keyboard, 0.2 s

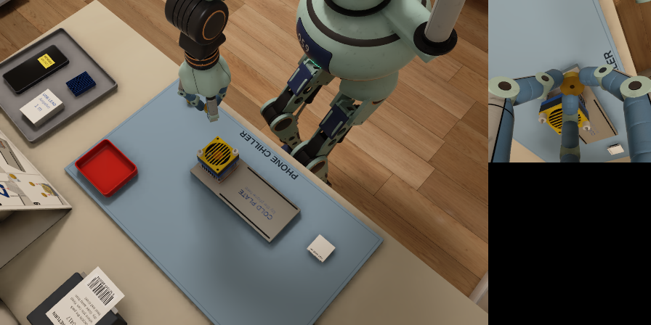R -77 762 520, 0 100 0, 97 0 -23, 18, tips 0 -16 145, 17 9 146, -14 9 146. Base. Camera 888, -1 89 46, 100 1 0

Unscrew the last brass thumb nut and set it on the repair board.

> d3 f32 w17 e22 x15
